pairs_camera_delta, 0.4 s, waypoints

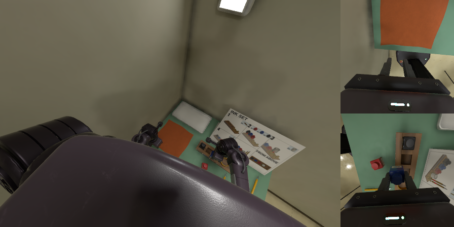R 288 268 740, 0 53 85, 49 -74 46, 37. L -102 200 746, 0 52 85, 81 50 -31, 32. Base. Camera 881, 0 -52 -85

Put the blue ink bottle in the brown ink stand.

R: position x=-2 y=-18 z=+51 rotation rx=+0.5 ry=+4.2 rz=+6.1 grip=-12 | L: position x=+0 y=+0 z=+0 rotation rx=+0.1 ry=+0.0 rz=+0.0 | base forward=+0 left=+0 turn_left=+0.0
